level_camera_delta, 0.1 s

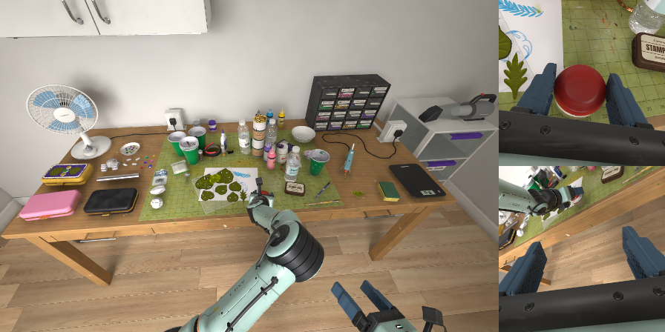R 255 580 158, -33 35 88, 89 42 16, 94. L 62 743 576, 15 60 79, 98 0 -19, 61. Camera 804, 0 70 71, 100 0 0

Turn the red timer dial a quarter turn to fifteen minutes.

R500500501 L500507500499508500490
